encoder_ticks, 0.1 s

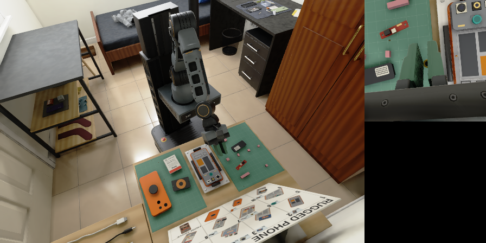R joints 14 12 125 121 7 53, 541 -99 59, 73 -7 -68, -10 -99 -1, 10. Torso joints 369. Base. Camera 825 -391 749, -58 27 -77, 51 86 -8
2207,2182,3475,3430,2130,2654,10,369,0,0,2048

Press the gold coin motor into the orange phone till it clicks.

2276,2149,3537,3495,2177,2552,0,369,0,0,2048
